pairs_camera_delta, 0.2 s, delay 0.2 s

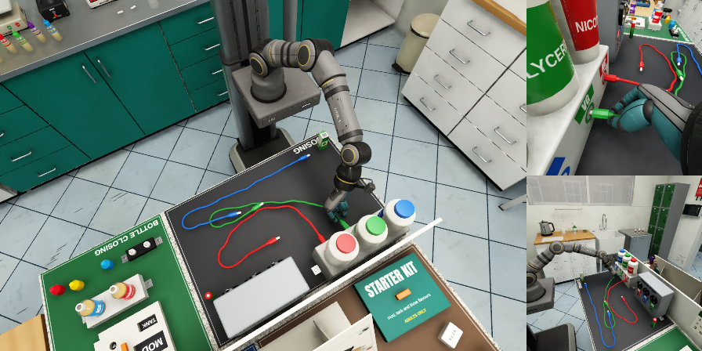R 237 136 869, 44 76 47, -90 42 15, 0, tips 9 38 102, 13 47 105, 6 38 52. Base. Camera 899, -6 -45 -89

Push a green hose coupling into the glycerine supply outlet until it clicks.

position x=+2 y=-1 z=+1 rotation rx=-0.3 ry=+0.1 rz=-0.6 thumb thumb_x=+7 thumb_y=+16 thumb_z=-8 index index_x=+5 index_y=-24 index_z=-13 middle middle_x=+0 middle_y=+0 middle_z=+1 | base forward=+0 left=+0 turn_left=+0.0
